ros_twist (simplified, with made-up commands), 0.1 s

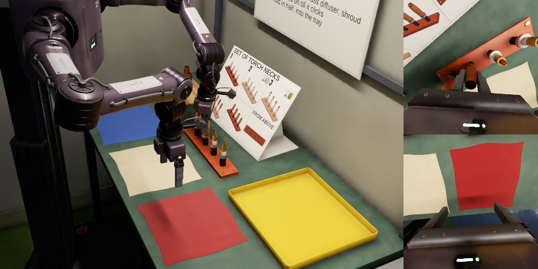R 399 -244 161, 0 0 -100, 49 -87 0, 110. L 475 123 88, 0 0 -100, -10 -100 0, 27. Base. Camera 550 -1287 970, -5 84 -54, 100 8 3

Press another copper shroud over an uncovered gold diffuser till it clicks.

right_twist: {linear: {x: 0.000, y: 0.000, z: 0.000}, angular: {x: 0.00, y: 0.00, z: 0.00}}
right_gripper: {position: 0.110}
left_twist: {linear: {x: 0.000, y: 0.000, z: 0.000}, angular: {x: 0.00, y: 0.00, z: 0.00}}
left_gripper: {position: 0.021}
cmd_vel: {linear: {x: 0.000, y: 0.000}, angular: {z: 0.00}}
